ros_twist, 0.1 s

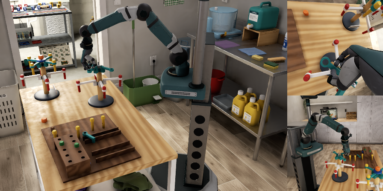R 568 115 251, -60 19 -78, 74 -26 -63, 5, tips 18 32 106, 18 59 108, 6 45 65. Base. Camera -40 1785 978, 15 -88 -46, -98 -17 0

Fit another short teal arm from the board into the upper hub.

twist: {linear: {x: -0.002, y: 0.001, z: -0.029}, angular: {x: 0.00, y: 0.00, z: 0.00}}
gripper: {position: 0.003}
thumb: {thumb_x: 0.000, thumb_y: 0.000, thumb_z: 0.000}
index: {index_x: 0.000, index_y: 0.000, index_z: 0.000}
middle: {middle_x: 0.000, middle_y: 0.000, middle_z: 0.012}
cmd_vel: {linear: {x: 0.000, y: 0.000}, angular: {z: 0.00}}
